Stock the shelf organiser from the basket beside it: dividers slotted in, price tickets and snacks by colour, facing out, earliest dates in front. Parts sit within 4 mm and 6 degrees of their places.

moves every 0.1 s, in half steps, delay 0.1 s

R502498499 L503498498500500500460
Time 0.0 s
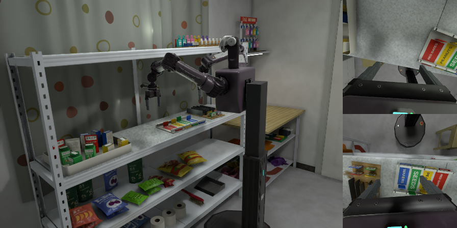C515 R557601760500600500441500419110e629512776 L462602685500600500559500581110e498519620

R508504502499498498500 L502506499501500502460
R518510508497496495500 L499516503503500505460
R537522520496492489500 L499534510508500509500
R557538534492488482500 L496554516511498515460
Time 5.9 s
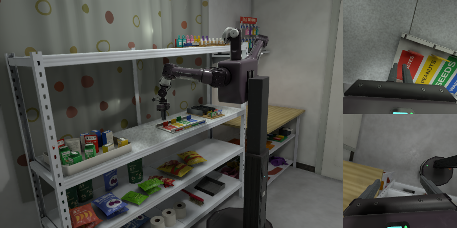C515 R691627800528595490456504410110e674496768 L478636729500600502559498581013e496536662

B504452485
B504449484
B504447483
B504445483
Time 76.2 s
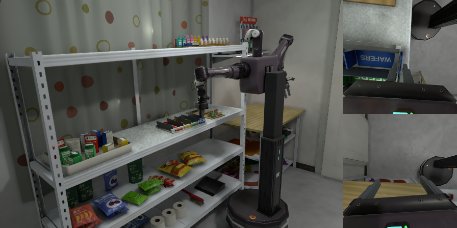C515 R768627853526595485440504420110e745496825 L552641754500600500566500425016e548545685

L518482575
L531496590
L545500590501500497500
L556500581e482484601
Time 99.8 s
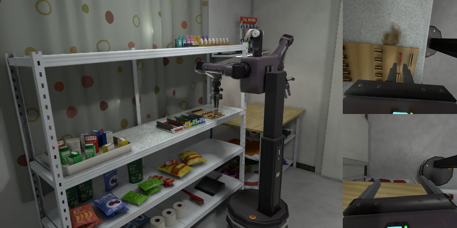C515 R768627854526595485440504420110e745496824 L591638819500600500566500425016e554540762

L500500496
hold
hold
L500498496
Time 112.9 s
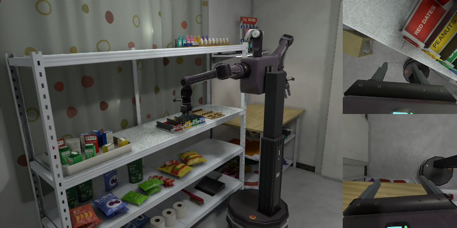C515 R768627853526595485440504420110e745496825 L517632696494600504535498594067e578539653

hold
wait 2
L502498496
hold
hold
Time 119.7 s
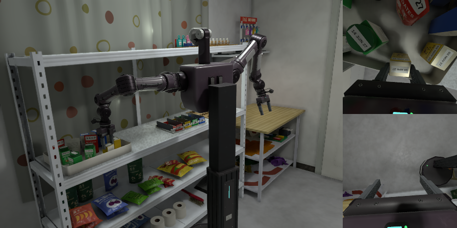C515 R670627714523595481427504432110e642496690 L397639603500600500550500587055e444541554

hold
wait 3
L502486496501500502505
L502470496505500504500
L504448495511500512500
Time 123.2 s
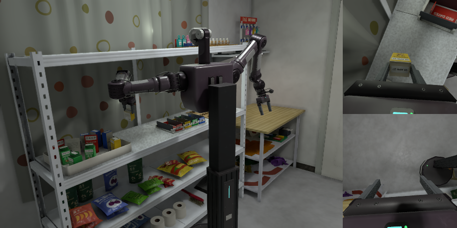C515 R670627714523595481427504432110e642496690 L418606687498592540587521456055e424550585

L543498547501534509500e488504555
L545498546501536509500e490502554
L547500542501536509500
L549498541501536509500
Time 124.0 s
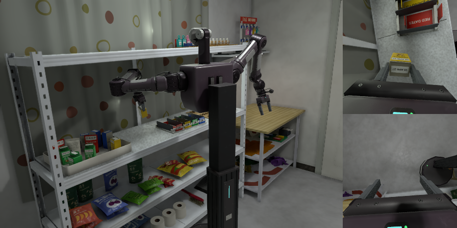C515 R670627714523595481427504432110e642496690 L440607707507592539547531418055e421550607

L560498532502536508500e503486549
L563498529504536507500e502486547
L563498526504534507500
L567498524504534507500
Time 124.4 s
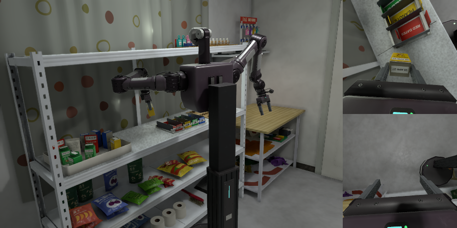C515 R670627715523595481427504432110e642496690 L453607715512592538521535409055e421548618

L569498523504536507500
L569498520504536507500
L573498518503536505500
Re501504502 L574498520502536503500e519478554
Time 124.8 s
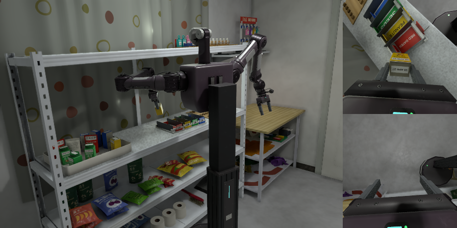C515 R670627714523595481427504432110e642496690 L469607721517592536493537408055e424547629

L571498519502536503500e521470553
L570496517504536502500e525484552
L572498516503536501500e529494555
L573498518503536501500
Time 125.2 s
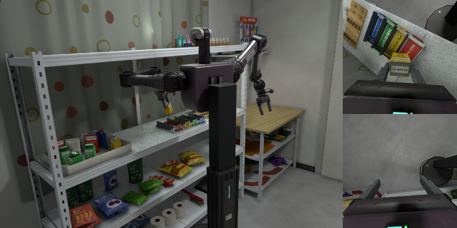C515 R670627715523595481427504432110e642496690 L486607726524592531467538414055e428543640

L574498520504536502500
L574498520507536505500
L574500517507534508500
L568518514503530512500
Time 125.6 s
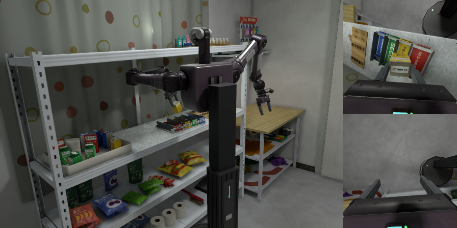C515 R670627715523595481427504432110e642496690 L502607731530592526443539428055e435542652

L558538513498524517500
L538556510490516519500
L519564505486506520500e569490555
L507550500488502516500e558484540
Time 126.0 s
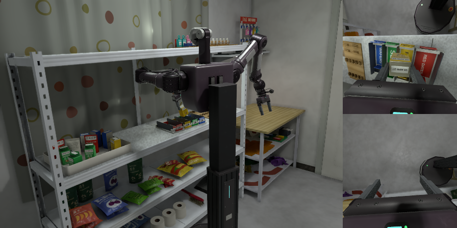C515 R670627714523595481427504432110e642496690 L514617734521596517427527437055e448542666

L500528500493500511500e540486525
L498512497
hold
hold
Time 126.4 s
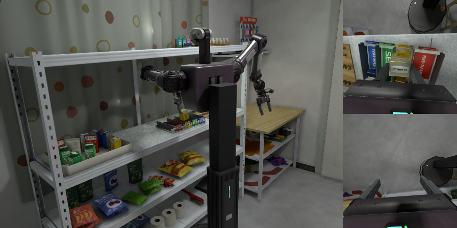C515 R670627714523595481427504432110e642496689 L514623735514598512426519436055e456539671

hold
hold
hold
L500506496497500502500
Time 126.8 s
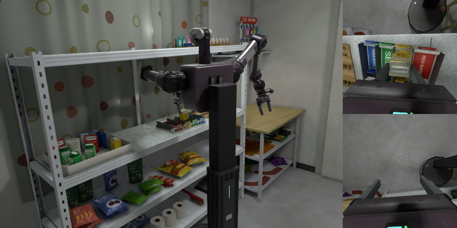C515 R670627714523595481427504432110e642496689 L514623735514598513426519436055e456539671

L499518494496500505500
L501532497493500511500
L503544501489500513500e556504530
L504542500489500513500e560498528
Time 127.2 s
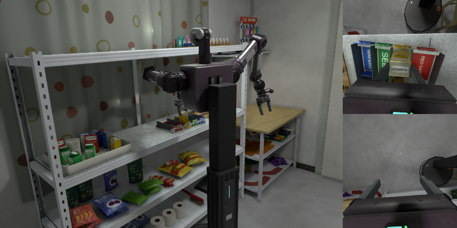C515 R670627714523595481427504432110e642496689 L514629735508599507425511435055e461540674

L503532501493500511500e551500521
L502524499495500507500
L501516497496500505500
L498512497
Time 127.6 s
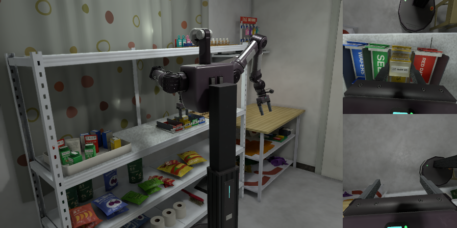C515 R670627715523595480427503432110e642496689 L515636735501600501424501434055e471541679

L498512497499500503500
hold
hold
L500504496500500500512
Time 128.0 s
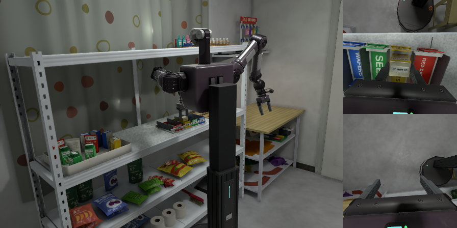C515 R670627714523595481427504432110e642496689 L515638736500600500425500434055e473542680

hold
hold
hold
hold
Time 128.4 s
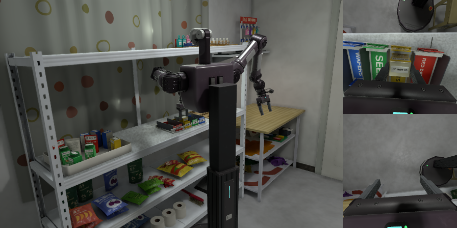C515 R670627714523595481427504432110e642496689 L515638736500600500425500434057e473542680

hold
hold
hold
hold
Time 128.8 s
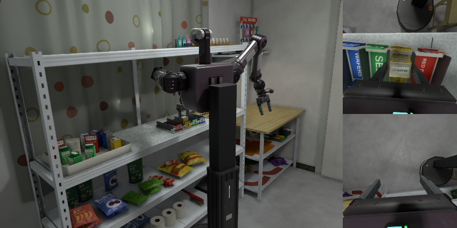C515 R670627714523595480427504432110e642496689 L515639736500600500425500434067e473542680

hold
L498498497
L497498495
hold
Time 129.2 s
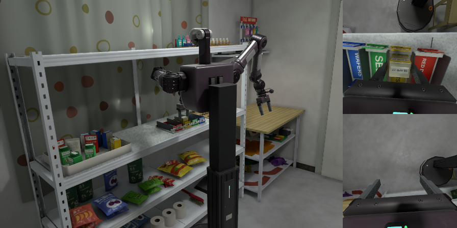C515 R670627714523595481427504432110e642496689 L515639735500600500425500434067e473542680

L498498497
hold
hold
L500488496502500496500
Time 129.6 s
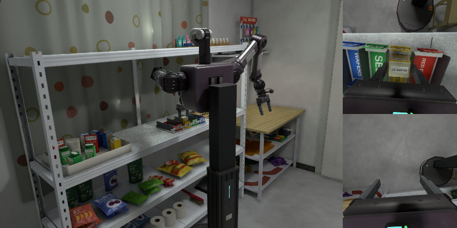C515 R670627714523595481427504432110e642496689 L515638735500600500425500434067e473542679

L500474496505500493500
L495458496511500487500
L492444493517496481500
L480442486516488479500
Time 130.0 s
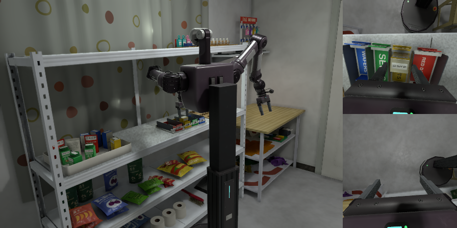C515 R670627715523595480427503432110e642496689 L514632735507600506425509434067e466540677

L469450479511480480500
L458470471504472486500
L449488467498466492500
L448498465494464494500
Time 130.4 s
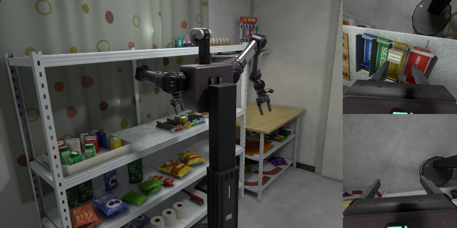C515 R670627714523595481427504432110e642496689 L506623730517597515440522423067e449538666

L446500466494464494500
L445500465495464496500
L444498463496464498500e464498458
L442498464496462498500
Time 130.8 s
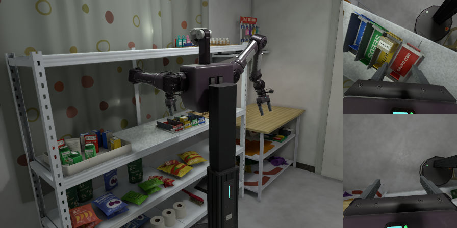C515 R670627715523595480427504432110e642496689 L495623724516597516465521409067e439541656

L443498466496462498500
L445500465498464497500
L445500465498464497500
L445500465495464496500
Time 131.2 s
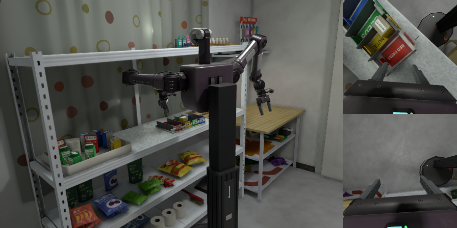C515 R670627714523595481427504432110e642496689 L482623716514597519493520402067e431541645

L445498465495464496500
L445498465497464495500
L445500465498464497500
L443500466498464497500
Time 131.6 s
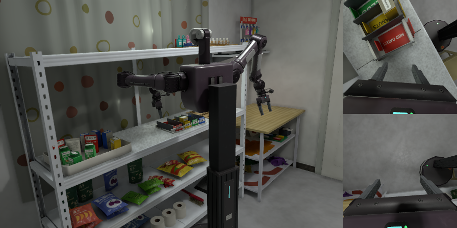C515 R670627714523595481427504432110e642496689 L470623709512597520522517404067e425543634

L445498465497464495500e484498449
L445498465497462495500
L447500464498462497500
L448500461498464497500
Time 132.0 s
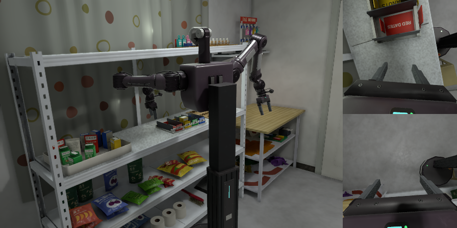C515 R670627714523595481427504432110e643496690 L457623702509597521549514414067e422543622

L448498461500464496500
L448500461500464496500
L449500460497464495500
L452498461497464495500
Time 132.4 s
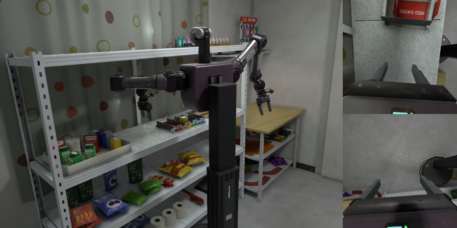C515 R670627714523595481427504432110e643496690 L446623694506597522571511431067e421545610

L452498461500464496500
L453500458500462496500
L454500457500462496500
L454498457500464496500
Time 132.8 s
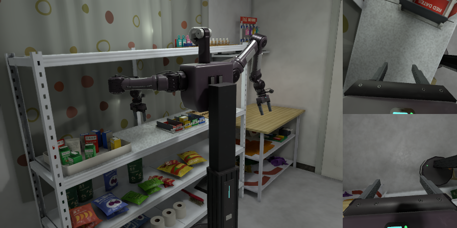C515 R670627714523595481427504432110e643496690 L435623685504597523589507454067e421546598

L456498456500464496500
L455500454498464497500
L458500455498464497500
L458500455500462496500
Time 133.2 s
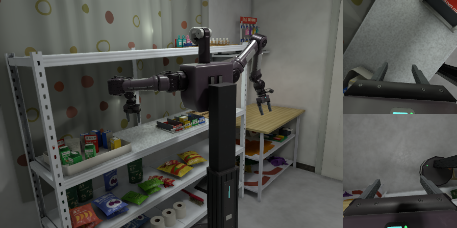C515 R670627714523595481427504432110e643496690 L425623676500597523598504481067e423546588

L462498457501466497500
L477498472502480499500
hold
hold
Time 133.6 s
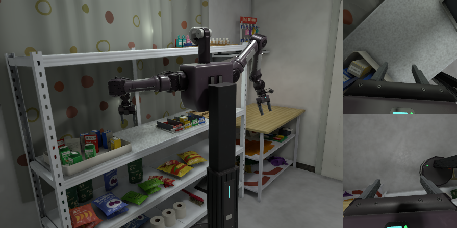C515 R670627714523595481427504432110e643496690 L418623668498597523600502501067e426547580

hold
hold
hold
L503500498
hold
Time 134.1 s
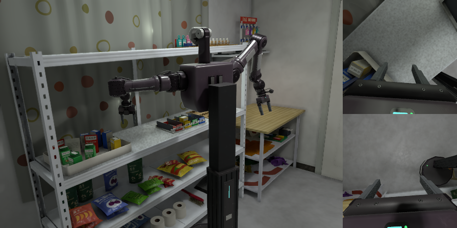C515 R670627714523595480427504432110e643496690 L418623669498597523600502501067e426547580

hold
hold
L483500478501484497500
L466500457500466496500
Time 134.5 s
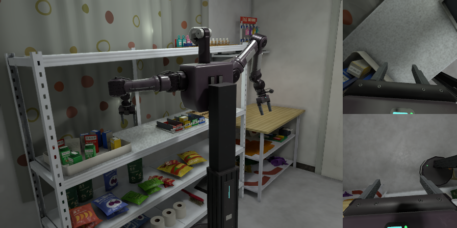C515 R670627714523595481427504432110e643496690 L418623669498597523600502502067e426547580

L463500448500462496500
L463498448501464495500
L464498449502464496500e519506466
L465500451501462497500e519508468
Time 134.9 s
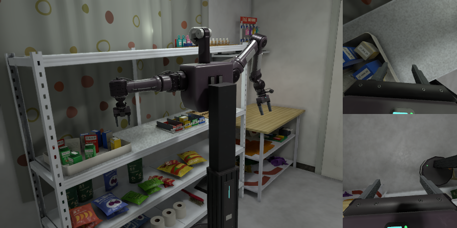C515 R670627714523595481427504432110e643496690 L410623658495597523595498531067e430546572

L467500450500462496500e516506472
Re501500502 L467498447501464495500e520506470
L468498445502464496500
L468498445501462497500
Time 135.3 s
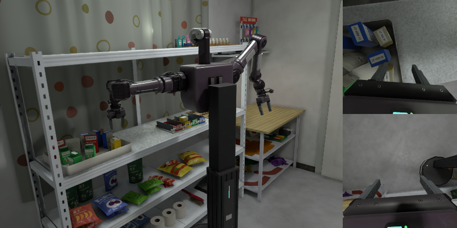C515 R670627714523595481427504432110e642496690 L402623647492597522582495556067e434548565

L470502444501462497500
L471500445502464496500
L471498445502464496500
L472498443501464497500
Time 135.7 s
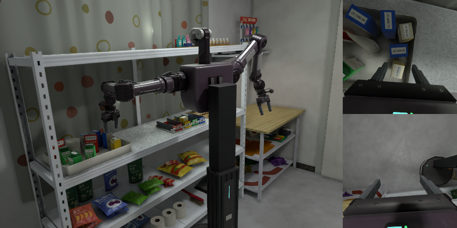C515 R670627714523595481427504432110e642496690 L395623634489597520562492578067e439549559

L473500442501464497500
L475500441503462498500
L476498442503462498500e522490478
L475498441502464496500e518482483
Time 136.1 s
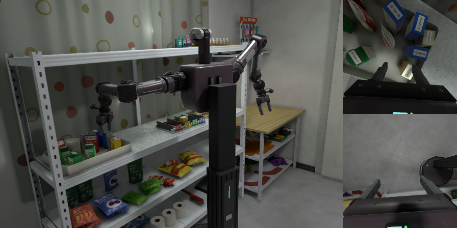C515 R670627714523595481427504432110e642496690 L389623622485597518537489592067e444549553

L475498441502464496500e516486484
L473498442503462498500
L473498442502464499500
L475500441502464499500
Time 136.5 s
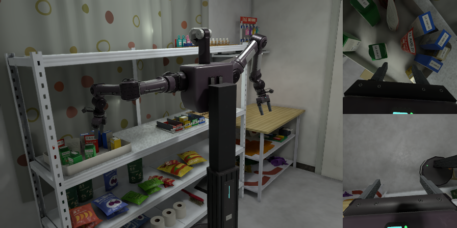C515 R670627714523595481427504432110e642496690 L383623609483597515509486599067e448546550

L477500440503462498500
L477498440503464498500
L475498441503464498500
L476498442503464498500
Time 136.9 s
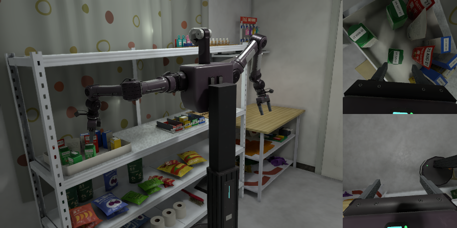C515 R670627714523595481427504432110e642496690 L377623596481597512481484597067e451546548

L476500442503464498500
L476500442503462498500e501508497
L475498441502462499500
L475498441503464501500
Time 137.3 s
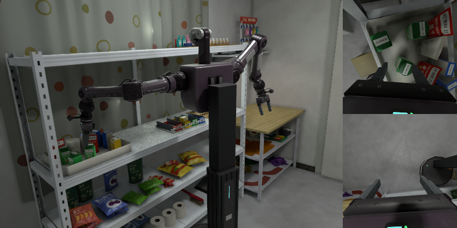C515 R670627714523595481427504432110e642496690 L371623583479597509454482587067e452546547

L476498442503464501500
L476500442503464498500
L479504447502466496500
L481510455500470496500
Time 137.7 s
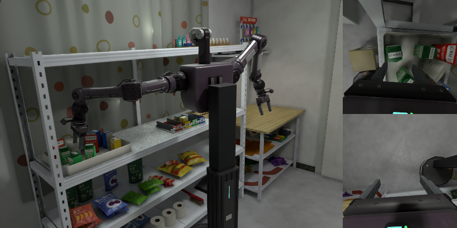C515 R670627714523595481427504432110e642496690 L365623572478597506434481573067e451547548

L487514470499482494500
L496516486498492492500
L501510495
L502500499
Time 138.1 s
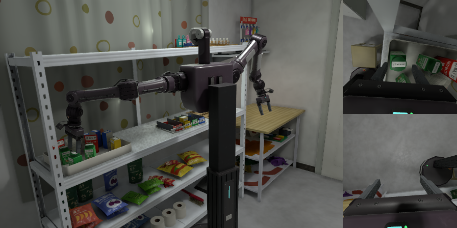C515 R670627714523595481427504432110e642496690 L362627565483599502422485561067e446546552

hold
hold
hold
hold
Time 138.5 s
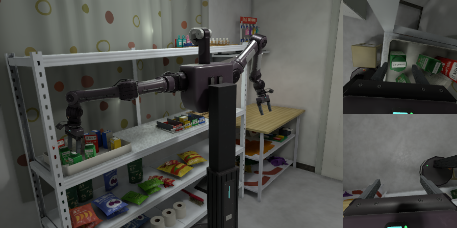C515 R670627714523595481427504432110e642496690 L362627565483599502422485561067e446546552

L502504499501498497500
L502510499500496493500
L503522501497496488500
L504534500497496483500
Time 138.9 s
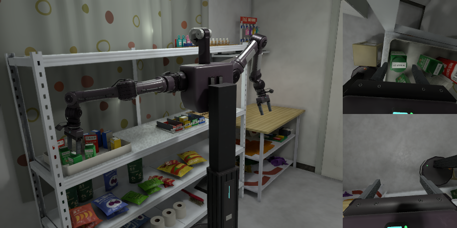C515 R670627714523595481427504432110e642496690 L362628565487599502421488560067e444546554

L502540499499498482500
L502542499498500485500
L502532499499500491500
L503518498500500496500
